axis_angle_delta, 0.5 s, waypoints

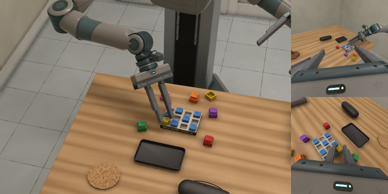R 668 196 43, 42 55 -72, 79 -61 0, 30. L 461 479 243, 76 -49 -43, -43 -87 22, 128. Camera 1700 604 1204, -65 -30 -69, -41 91 -1

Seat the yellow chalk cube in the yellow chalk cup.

right position: -4.0 1.5 4.0; rotation: 0.01 -0.04 -1.00 7.9; gripper: 2.6
left position: 0.0 0.0 0.0; rotation: 0.62 -0.78 0.02 0.1
